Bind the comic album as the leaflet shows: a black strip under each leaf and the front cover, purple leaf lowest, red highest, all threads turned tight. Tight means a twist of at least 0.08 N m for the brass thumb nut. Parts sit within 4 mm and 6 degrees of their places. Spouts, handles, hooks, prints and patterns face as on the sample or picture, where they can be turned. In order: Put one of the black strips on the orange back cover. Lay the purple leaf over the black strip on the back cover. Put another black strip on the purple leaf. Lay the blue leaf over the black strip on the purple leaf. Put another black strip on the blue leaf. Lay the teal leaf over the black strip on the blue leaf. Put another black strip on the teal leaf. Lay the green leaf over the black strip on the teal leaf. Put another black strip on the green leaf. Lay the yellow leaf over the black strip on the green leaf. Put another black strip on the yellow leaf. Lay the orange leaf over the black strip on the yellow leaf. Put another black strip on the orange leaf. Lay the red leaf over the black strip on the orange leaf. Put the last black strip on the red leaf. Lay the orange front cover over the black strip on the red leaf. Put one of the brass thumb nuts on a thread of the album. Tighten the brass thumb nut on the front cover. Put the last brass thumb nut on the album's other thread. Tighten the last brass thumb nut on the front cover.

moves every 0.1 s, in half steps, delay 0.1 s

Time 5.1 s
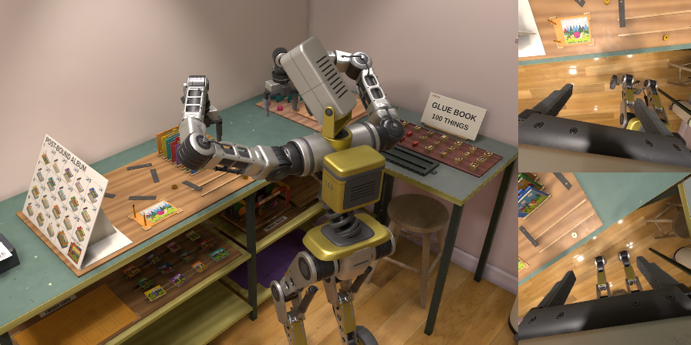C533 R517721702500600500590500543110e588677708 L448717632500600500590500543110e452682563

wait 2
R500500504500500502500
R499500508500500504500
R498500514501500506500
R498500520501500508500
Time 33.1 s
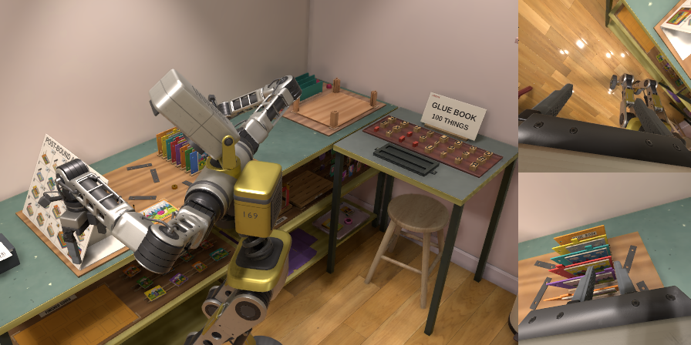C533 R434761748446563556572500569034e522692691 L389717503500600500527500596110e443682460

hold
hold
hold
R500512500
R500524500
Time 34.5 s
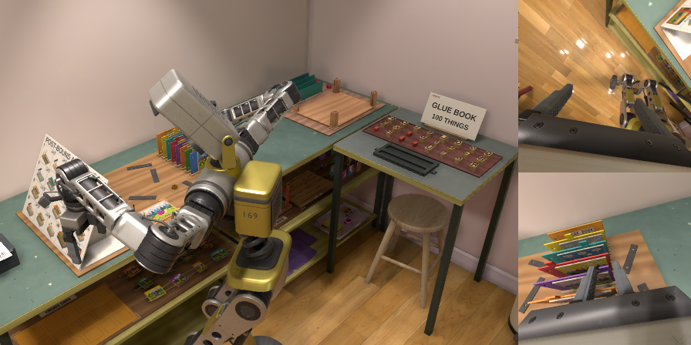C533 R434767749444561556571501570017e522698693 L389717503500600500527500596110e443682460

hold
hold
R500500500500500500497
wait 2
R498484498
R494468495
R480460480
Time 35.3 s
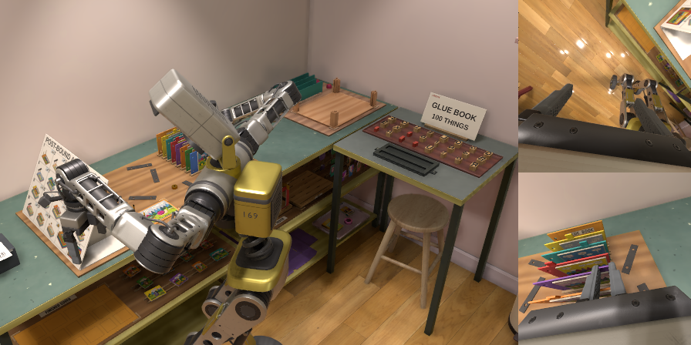C533 R434766749444561556571501570016e523697693 L389717503500600500527500596110e443682460

R460462461e496502504
R440472441
R426482429
R418486424
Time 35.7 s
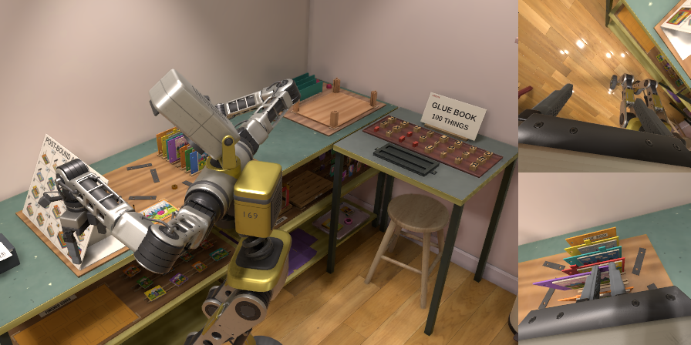C533 R426758741444561556571500570016e521697694 L389717503500600500527500596110e443682460

R420486424
R429488431500500500500
R443492439498500498500
R462504447489500489500
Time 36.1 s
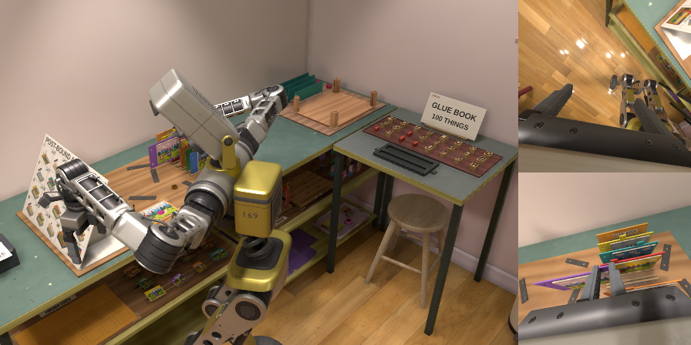C533 R409755725445562556571500570016e510706702 L389717503500600500527500596110e443682460

R478514449480500482500
R490518450474500477500
R494518451473500473500
R495518453471500472500
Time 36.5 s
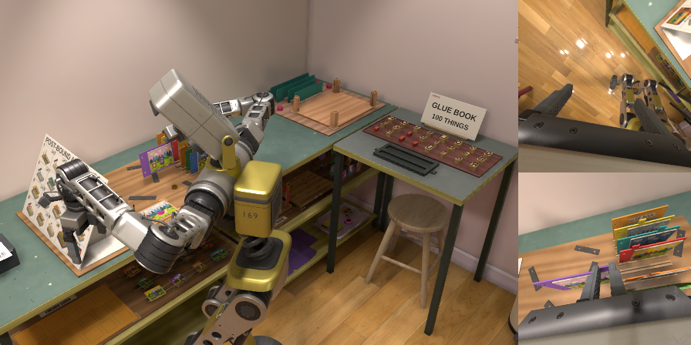C533 R403757713453574548571500570016e499714706 L389717503500600500527500596110e443682460

R495516453471500472500
R497514453473500473500
R498514451473500473500
R498512451471500472500
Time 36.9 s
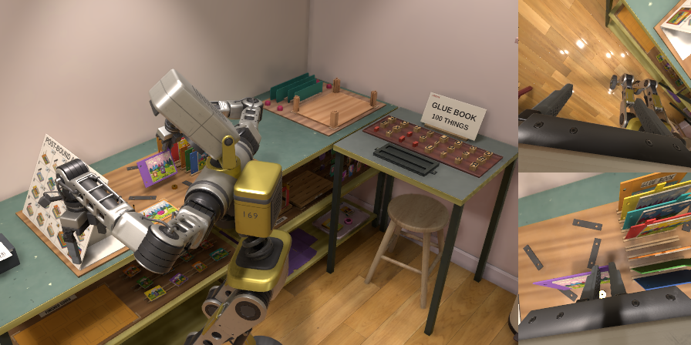C533 R403761703470591530571500570016e487721707 L389717503500600500527500596110e443682460

R496510451471500472500
R498512451473502473500e444514496
R498512451473502475500
R498508451473500475500
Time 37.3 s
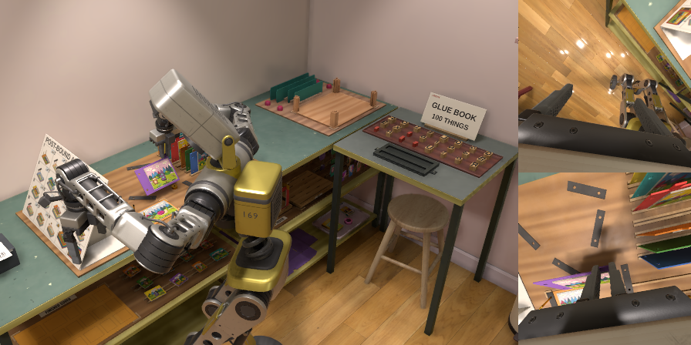C533 R402763692490599510571500570016e475726707 L389717503500600500527500596110e443682460

R498508451473500473500e449508490
R496510451473500473500e453498491
R496510451471500474500e457490491
R498510451471500474500e457492489
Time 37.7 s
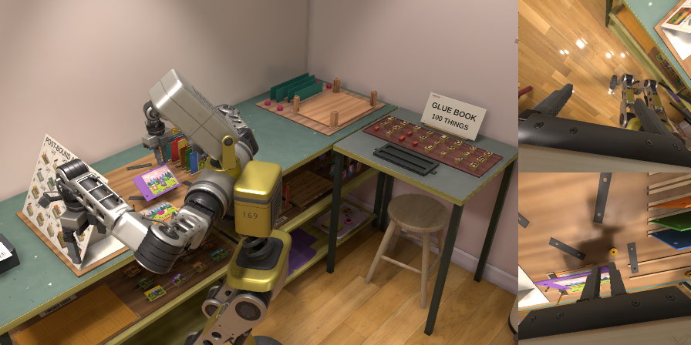C533 R401765681511599490571500570016e464727705 L389717503500600500527500596110e443682460

R498510451473500473500e461488489
R498514451473500473500e459490487
R495518453473500475500e461494485
R497528453473500475500
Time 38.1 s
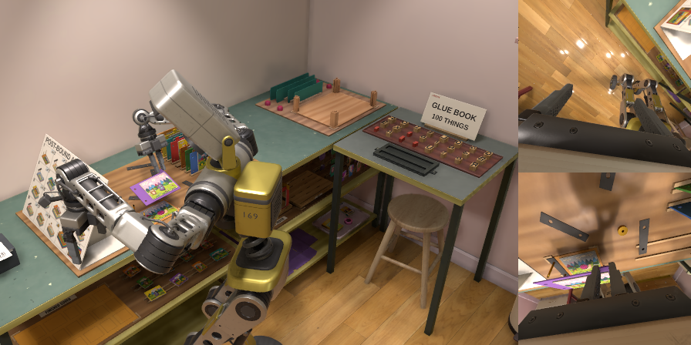C533 R401768671530590470571500570016e455725702 L389717503500600500527500596110e443682460

R497538457476500477500
R497540471484500484500
R499532488491500493500
R500518496
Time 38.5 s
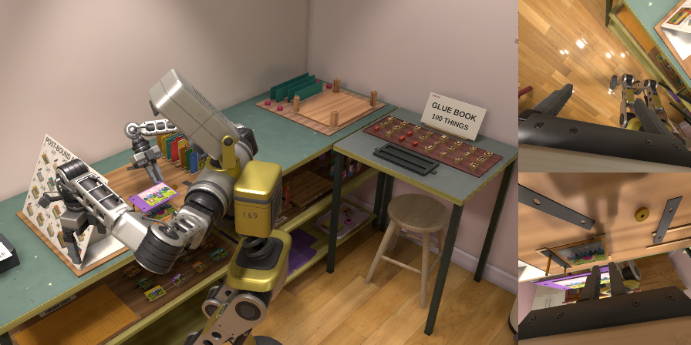C533 R400775662544578455571500570016e448729698 L388717503500600500527500596110e443682460

hold
hold
R500500500
hold
R498506502498500498500
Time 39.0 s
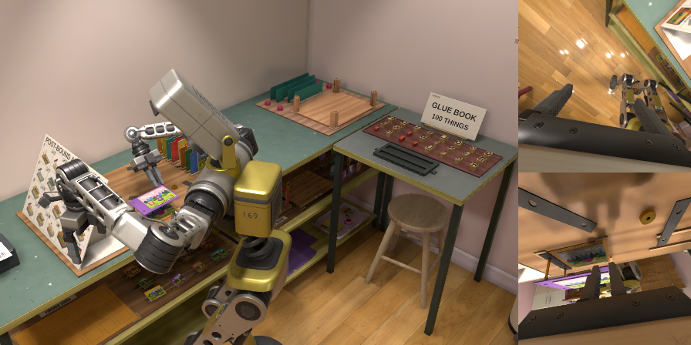C533 R400777662545577454571500570016e447730698 L389717503500600500527500596110e443682460

R498510502
R498512502498500500500
R500514502
R500524500
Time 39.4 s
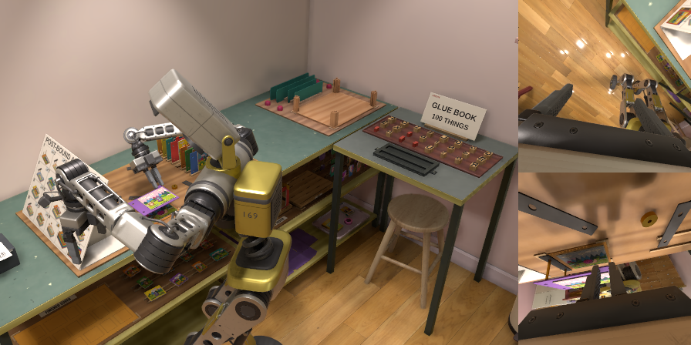C533 R400779662545576453571501570016e447731697 L388717503500600500527500596110e443682460

R500532498
R500540500
R500544500
R500540500
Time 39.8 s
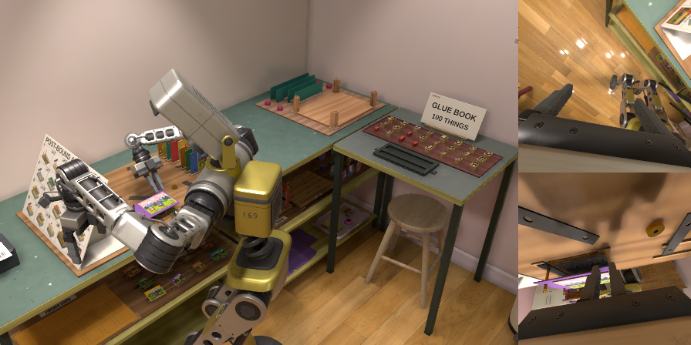C533 R400785662545576453571501570016e446734696 L389717503500600500527500596110e443682460

R500530500
R500516500
hold
hold
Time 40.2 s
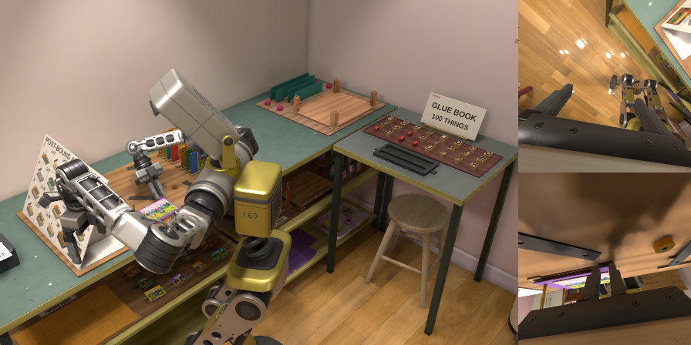C533 R400792662545576453571501570016e446736695 L389717503500600500527500596110e443682460

R500500500500500500510
R500500500500500500507
hold
hold
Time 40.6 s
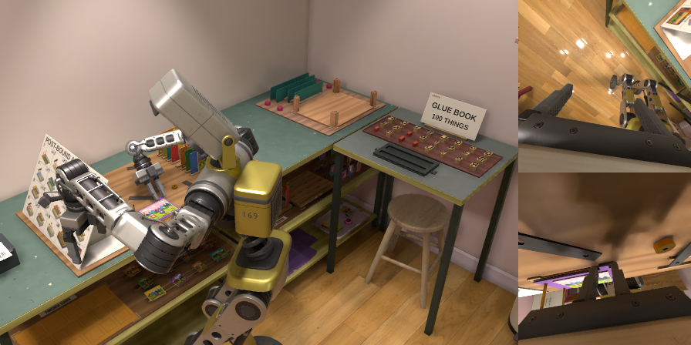C533 R400792662545576453571501570023e446736695 L389717503500600500527500596110e443682460

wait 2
R496484504
R491470509500500500506
R484466512501494506500
R481472512505486513500
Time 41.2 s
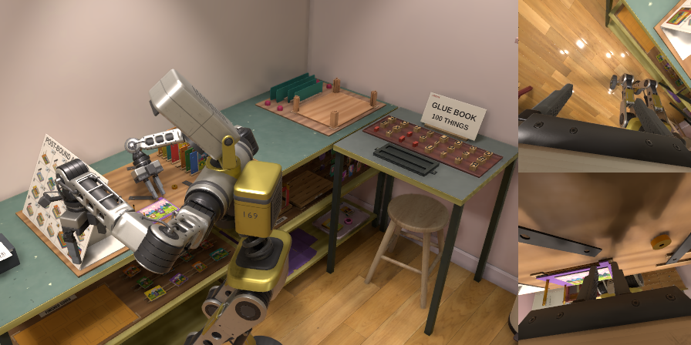C533 R399789663545576453571501570030e445735695 L389717503500600500527500596110e443682460

R479484508510478519500
R481498506512474521500
R481504504511472523500
R479504504511472525500
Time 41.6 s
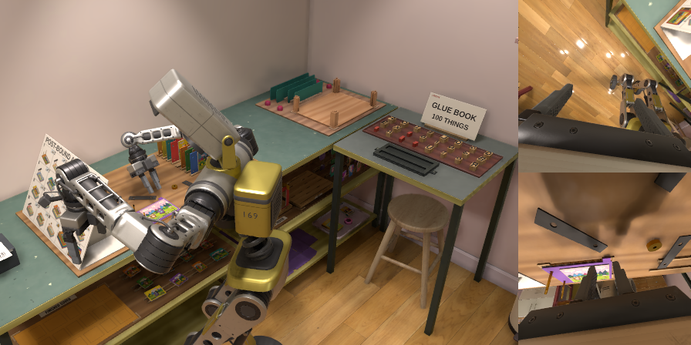C533 R395785665541584464560505580029e444732695 L389717503500600500527500596110e443682460

R477504503511472525500
R477504505511472525500
R477504503511472525500
R479504504511472523500
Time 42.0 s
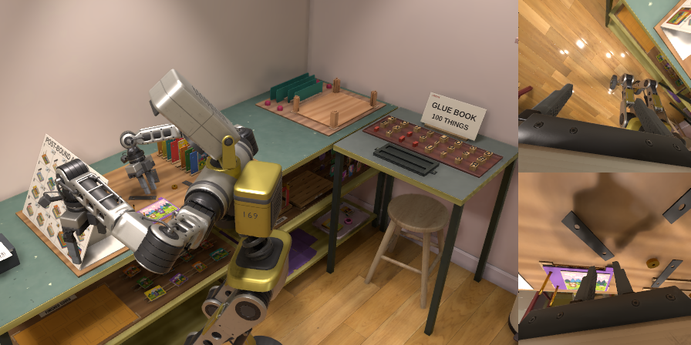C533 R390786666530593479540507591029e444731695 L389717503500600500527500596110e443682460

R477504503511472523500
R477504503511472525500
R477502503511472525500
R477502503509474523500e509490507
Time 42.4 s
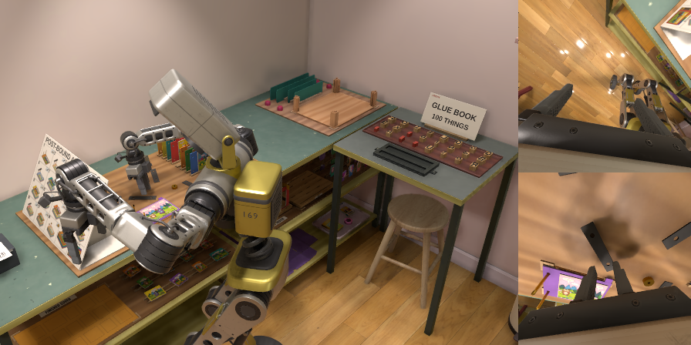C533 R385787666515599492519505598029e445730696 L389717503500600500527500596110e443682460

R482502502508478519500
R486500502506484515500
R494500501503492508500
R498500500
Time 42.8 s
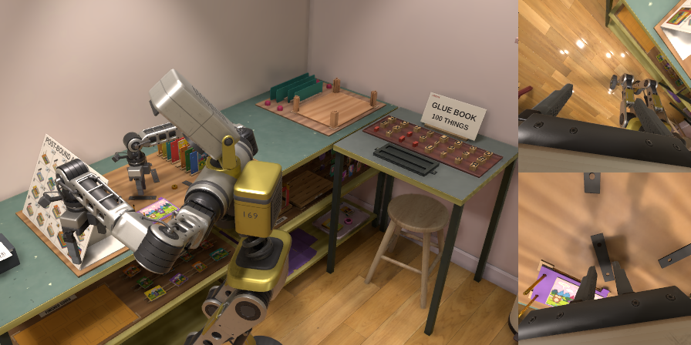C533 R381787667501600500502500600029e446728697 L389717503500600500527500596110e443682460

hold
hold
R500514498
R500528498
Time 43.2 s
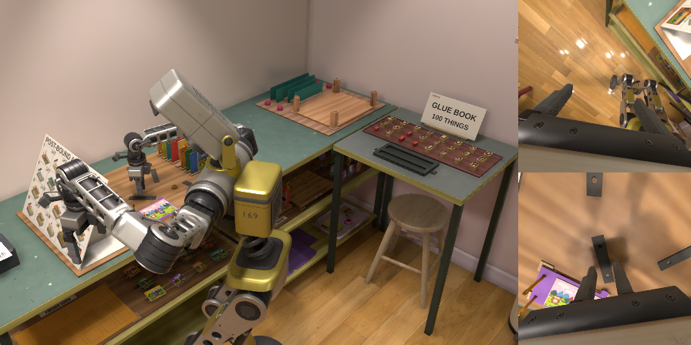C533 R381787667500600500501500600029e446728698 L389717503500600500527500596110e443682460

R500536500
R500532500
R500520500
hold
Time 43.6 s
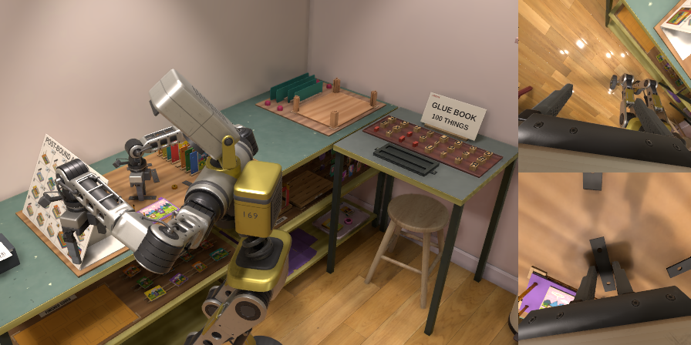C533 R381794667500600500501500600029e446731697 L389717503500600500527500596110e443682460

R500500500
hold
R500500500500500500487
hold
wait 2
